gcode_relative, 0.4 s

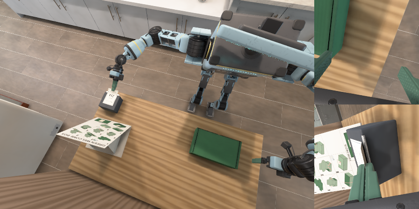R 370 -732 891, 91 -5 -41, -41 1 -91, 0. L 598 214 973, 3 -10 -99, 3 99 -9, 110. Base. Camera 698 -256 1771, -32 -16 -94, -27 96 -7

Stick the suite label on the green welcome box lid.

T1 G91 G1 X-14.1 Y0.7 Z35.9 A0.2 B0.1 C0.2 S0.0
